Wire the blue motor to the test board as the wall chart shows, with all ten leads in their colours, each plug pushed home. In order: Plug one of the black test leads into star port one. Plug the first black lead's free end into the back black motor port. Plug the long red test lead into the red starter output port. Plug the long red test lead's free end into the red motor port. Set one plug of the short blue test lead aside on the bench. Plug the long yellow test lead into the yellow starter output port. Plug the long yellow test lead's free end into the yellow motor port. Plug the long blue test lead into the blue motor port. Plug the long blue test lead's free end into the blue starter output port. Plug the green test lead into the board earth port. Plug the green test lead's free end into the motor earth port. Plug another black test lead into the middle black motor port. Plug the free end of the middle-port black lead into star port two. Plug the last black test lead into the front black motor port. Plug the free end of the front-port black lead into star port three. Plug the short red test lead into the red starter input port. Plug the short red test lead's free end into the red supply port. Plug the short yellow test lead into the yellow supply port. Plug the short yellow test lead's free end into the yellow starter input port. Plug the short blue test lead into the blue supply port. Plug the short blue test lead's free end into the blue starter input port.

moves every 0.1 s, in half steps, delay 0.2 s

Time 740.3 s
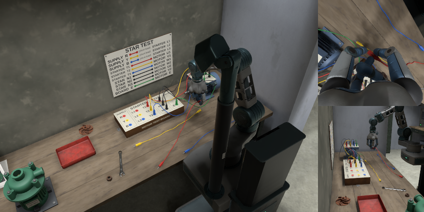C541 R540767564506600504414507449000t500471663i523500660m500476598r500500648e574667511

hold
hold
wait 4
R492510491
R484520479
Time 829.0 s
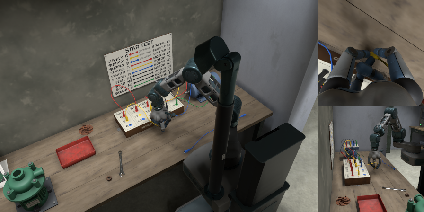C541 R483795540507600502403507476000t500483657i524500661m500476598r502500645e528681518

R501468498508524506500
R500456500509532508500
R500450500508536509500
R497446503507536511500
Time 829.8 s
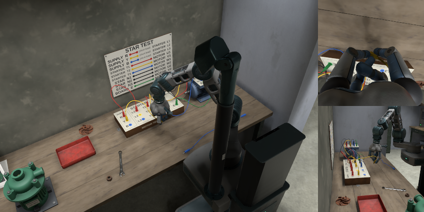C541 R482778541498599510401496516000t500484657i524500661m500476598r502500645e538673513

R473458519505536512500
R472460521504536514500
R468462526506534515500
R466464529506534515500
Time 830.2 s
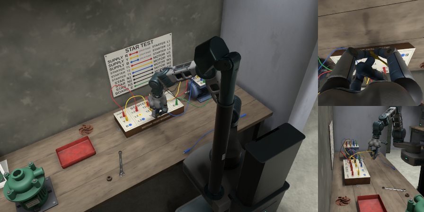C541 R478769544493598516410487541000t500484657i524500661m500476598r502500645e542671511

R463466529504534514500
R463468529503534515500
R464474527503534515500
R467478527504532517500
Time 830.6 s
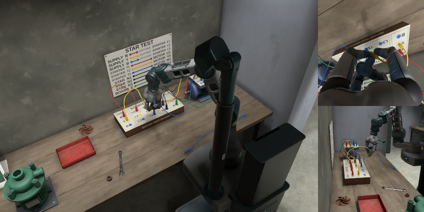C541 R470761550487597521425476561000t500484657i524500661m500476598r502500645e540670511

R469484524503532518500
R472490524500534518500
R476502522500534518500e493512505
R481512520500532518500
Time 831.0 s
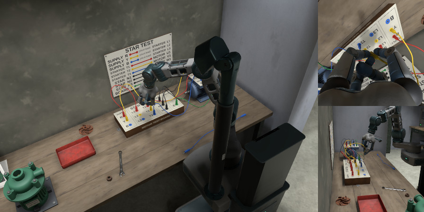C541 R463756556481594527446467577000t500484657i524500661m500476598r502500645e538671512

R490526515500532518500
R494540510500532521500
R496550507500530521500
R502554507499530520500
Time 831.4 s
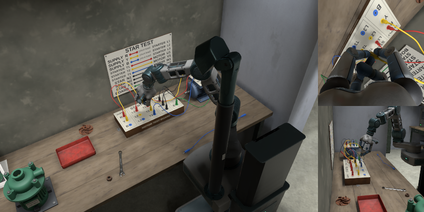C541 R459760560476592532471462588000t500484657i524500661m500476598r502500645e536673513

R503552505498530522500
R502548504496530523500
R502540501496530523500
R501532498496528520500
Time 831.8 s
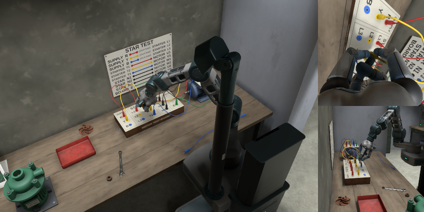C541 R459771562470588537498460592000t500484657i524500661m500476598r502500645e535676514

R501524498497522516500
R500514500498514512500
R500506500499506507500
R500502500500502503500
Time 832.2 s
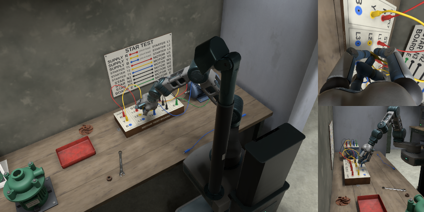C541 R459778562466584541521464591000t500484657i524500661m500476598r502500645e533678514

hold
hold
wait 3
R492504501497500500500
R482508503493500502500
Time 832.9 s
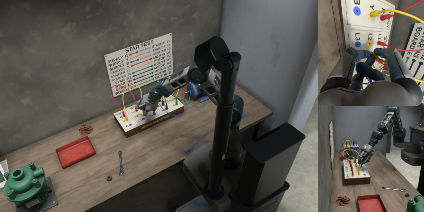C541 R459778562465584542523465591000t500484657i524500661m500476598r502500645e533678513

R469514506492500504500
R465516507492500504500
R476518506493500502500
R492516506
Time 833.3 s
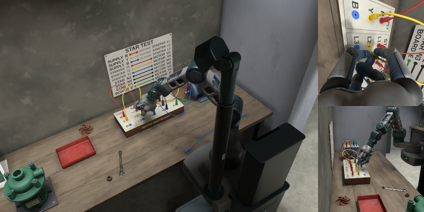C541 R455780563464585539524468592000t500484657i524500661m500476598r502500645e530680515

R501512506
R501508506
R502508504
R502506501
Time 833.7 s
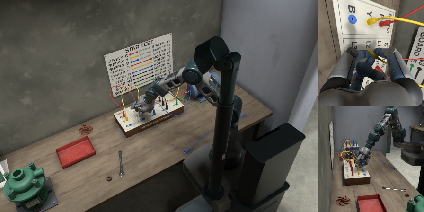C541 R452783564463586536524471593000t500484657i524500661m500476598r502500645e527682518

R502506501
R500508500
hold
hold
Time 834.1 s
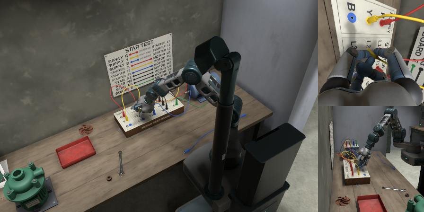C541 R452785565463586536524471593000t500484657i524500661m500476598r502500645e527683518

hold
hold
R502500501500492500500
R502500504500484500500
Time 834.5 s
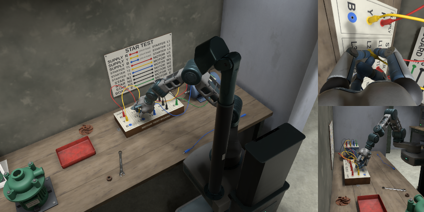C541 R452785564463586536524471593000t500484657i524500661m500476598r502500645e527683518

R502502504499478502500
R502502504500474500500
R503502503500480500500
R502502501500490500500
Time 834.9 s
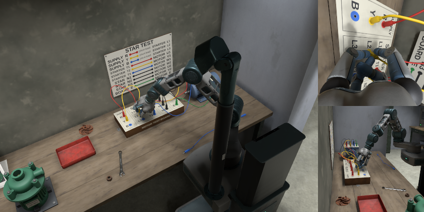C541 R452785565459585532515471595000t500484657i524500661m500476598r502500645e529683520

R498502499500506500500
R500504497498520499500e492508488
R497504495498526499500
R498504496500528500500
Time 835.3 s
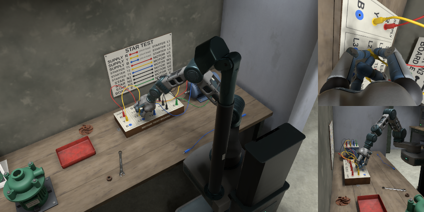C541 R453786565457585530508471595000t500484657i524500661m500476598r502500645e530683521

R497504495500528500500
R498504496500528500500
R500504497500524500500
R498504499501516498500
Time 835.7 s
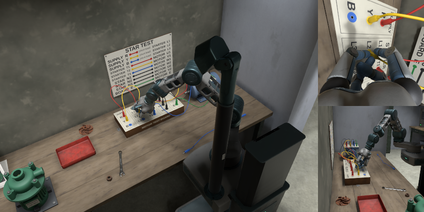C541 R452786564463585537526472592000t500484657i524500661m500476598r502500645e527684518

R500506500501498498500
R502506501498482499500
R505506504498472499500
R503506505500468500500
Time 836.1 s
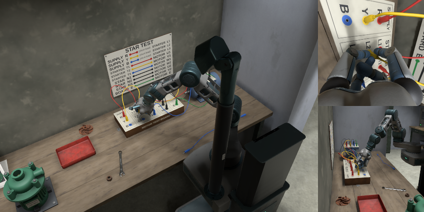C541 R452786564467585540535471589000t500484657i524500661m500476598r502500645e524685516

R503506505500470500500
R502504504500476500500
R500502503500494500500
R500502500498512499500
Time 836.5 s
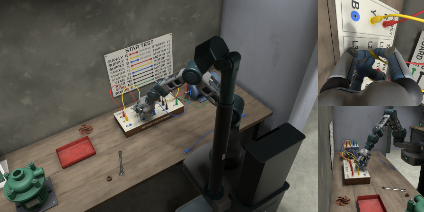C541 R453787565459585533516471595000t500484657i524500661m500476598r502500645e528684520

R498502496498520499500
R498502496500520500500
hold
R500500500
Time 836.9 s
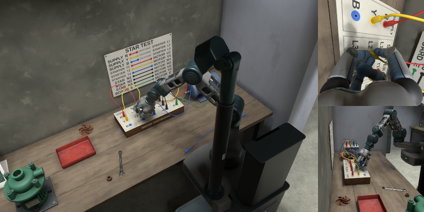C541 R452787565461586534519472594000t500484657i524500661m500476598r502500645e527684520

hold
hold
R500500500500502500500
Rt500496500i504500500r489500505
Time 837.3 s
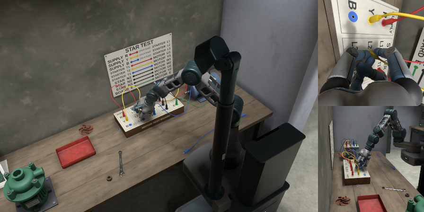C541 R452787565462585536523472593000t500484657i524500661m500476598r502500645e527684519

Ri506500500r488500506
Ri507500500r487500506
Ri504500500r487500505
R500500500i500500498r486500506
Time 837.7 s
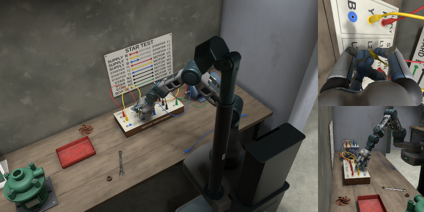C541 R452787565463585536524472593000t500481657i526500661m500476598r496500648e526684519

Ri498500498r489500505
Ri498500498r494500504
hold
Ri500500499
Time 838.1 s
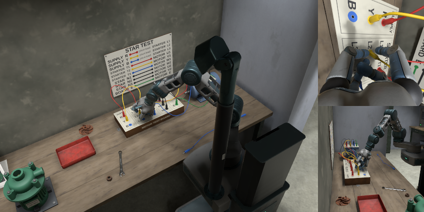C541 R452787565463585536524472593000t500480657i529500659m500476598r480500655e526684519

Rr498500502
hold
Rr496500503
Rr495500503
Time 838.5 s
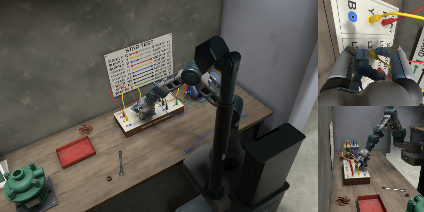C541 R453787565463585536524472593000t500480657i528500658m500476598r479500657e526684519

Rr494500502
R497500500501500493500
R493494502501502480500r493500501
R490490502503506471500r494500500
R489486501503508469500r499500499
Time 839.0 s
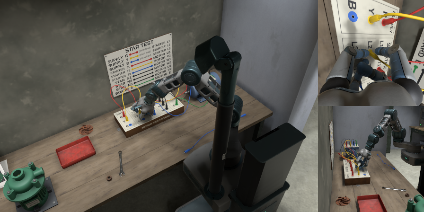C541 R452787565466587536523470593000t500480657i528500658m500476598r477500658e526684518

R489484501504506467500r503500499
R489486501506506468500r505500499
R487486500506506468500
R490486499504508467500
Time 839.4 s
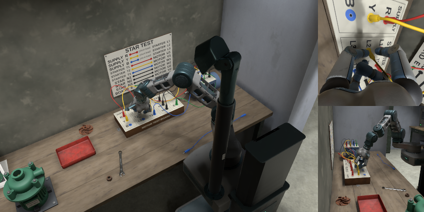C541 R451784565488591539519464591000t500480657i528500658m500476598r475500658e515686517

R491488498503506474500
hold
hold
R502500501
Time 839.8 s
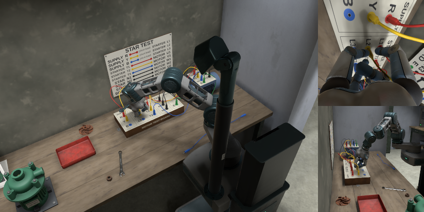C541 R449781565507591541515458590000t500480657i528500658m500476598r478500657e502690514

hold
hold
hold
hold
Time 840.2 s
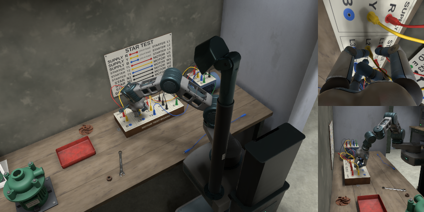C541 R449781565508591541515458589000t500480657i528500658m500476598r478500657e501690513

Ri493500501r512500497
Ri484500493r516500492
Ri484500493r516500492
Ri484500492r515500491
Ri487500493r513500492
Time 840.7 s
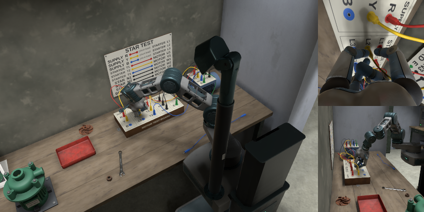C541 R449781565508591542515458589000t500480657i522500657m500476598r487500654e501690513

Ri487500493r512500492
Ri486500491r513500490
Ri487500492r513500491
hold
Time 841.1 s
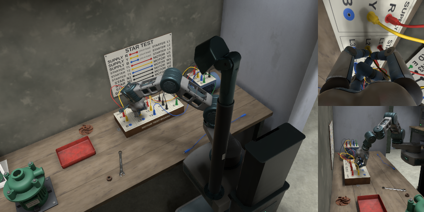C541 R449781565508591542515458589000t500480657i512500652m500476598r495500650e501690513

Rr513500491
hold
hold
R500506500
